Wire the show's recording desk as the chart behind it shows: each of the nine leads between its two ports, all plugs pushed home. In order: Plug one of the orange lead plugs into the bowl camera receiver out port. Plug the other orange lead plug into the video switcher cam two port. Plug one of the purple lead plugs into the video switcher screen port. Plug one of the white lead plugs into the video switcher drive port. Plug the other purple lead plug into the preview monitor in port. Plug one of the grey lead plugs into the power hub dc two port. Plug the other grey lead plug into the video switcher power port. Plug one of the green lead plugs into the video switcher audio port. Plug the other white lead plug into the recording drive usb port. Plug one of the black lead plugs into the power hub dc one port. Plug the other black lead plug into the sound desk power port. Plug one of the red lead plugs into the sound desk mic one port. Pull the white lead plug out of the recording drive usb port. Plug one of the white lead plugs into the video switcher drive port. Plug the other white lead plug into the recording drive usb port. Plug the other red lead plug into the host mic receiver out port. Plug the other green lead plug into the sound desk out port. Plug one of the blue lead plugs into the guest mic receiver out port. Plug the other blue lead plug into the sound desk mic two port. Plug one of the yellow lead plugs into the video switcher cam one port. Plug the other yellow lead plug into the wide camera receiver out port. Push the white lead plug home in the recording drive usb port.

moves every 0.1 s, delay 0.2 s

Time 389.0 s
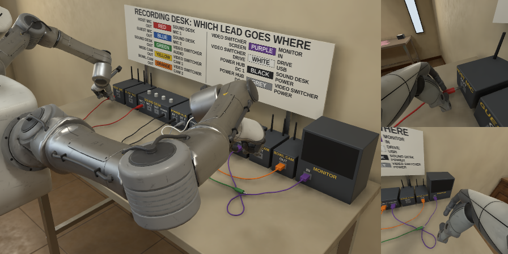C527 R535629471494591542599500512010t517532622i518569624m507547580r489543571e488579362 L404678674529590533575500433000t518461622i519438624m507452567r488453560e349582605

hold
L503499503
L506499507
L507499508
L507499508t503490496i502510495m500500501
L506500506t503488496i502512494
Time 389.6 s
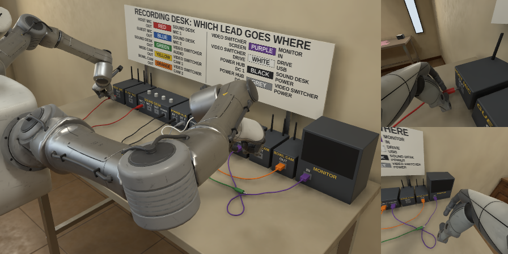C527 R534629471494591542599500512010t517532622i518569624m507547580r489543571e489579362 L406678676529590533575500434000t518461622i519438624m507452567r488453560e351583605

L505500505t504486495i503514493
L505500506t504483494i503515492
L505500506t504481492i503517491
L505501506t504479491i503518490
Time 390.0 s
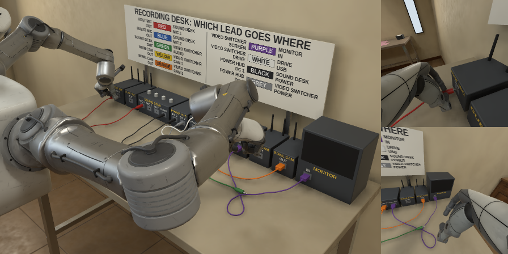C527 R534629471494591542599500512010t517532622i518569624m507547580r489543571e489578362 L407677678529590533575500434000t518461622i520440623m507452568r488453560e353585605

L506501506
L505500506
L504501505
hold
